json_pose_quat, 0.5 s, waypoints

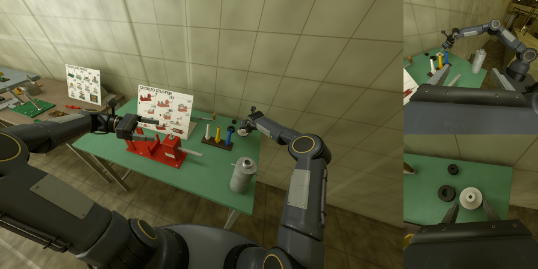R 771 -177 81, 56 2 -83, 4 -100 0, 58. L 426 263 338, 18 -95 -26, -97 -22 13, 100. Base. Head 8 46. Camera 52 13 733, 69 10 -72, 15 -99 0
{"right": {"position": [0.771, -0.177, 0.081], "rotation": [0.005, -0.957, -0.018, -0.291], "gripper": 0.058}, "left": {"position": [0.426, 0.263, 0.338], "rotation": [0.421, 0.644, -0.462, 0.441], "gripper": 0.100}, "base": [0.000, 0.000, 0.000], "head": [0.147, 0.802]}

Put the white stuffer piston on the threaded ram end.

{"right": {"position": [0.803, -0.176, 0.032], "rotation": [0.004, -0.957, -0.021, -0.288]}, "left": {"position": [0.427, 0.263, 0.338]}}
